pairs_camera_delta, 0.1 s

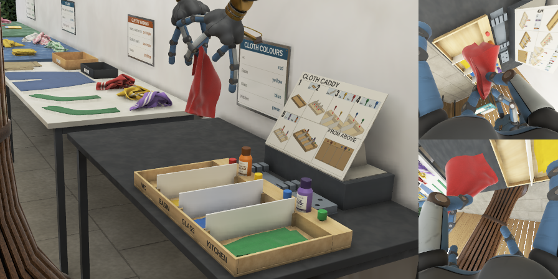R -18 -249 1736, -49 62 61, -66 20 -72, 100, tips 0 -60 179, 140 0 161, 0 60 179, -140 0 161. L -24 -290 1871, 30 95 2, 60 -21 77, 0, tips 0 5 175, 138 0 162, 0 -14 178, -138 0 161. Base. Camera 1521, 3 -96 -29

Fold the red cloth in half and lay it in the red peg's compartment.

R: position x=+0 y=+0 z=+0 grip=-1 thumb thumb_x=+0 thumb_y=+1 thumb_z=+0 index index_x=+0 index_y=+0 index_z=+1 middle middle_x=+0 middle_y=+0 middle_z=+0 ring ring_x=+0 ring_y=+0 ring_z=+0 | L: thumb thumb_x=+0 thumb_y=-8 thumb_z=-5 index index_x=+2 index_y=+0 index_z=-2 middle middle_x=+0 middle_y=+15 middle_z=-9 ring ring_x=-1 ring_y=+0 ring_z=-1 | base forward=+0 left=+0 turn_left=+0.0
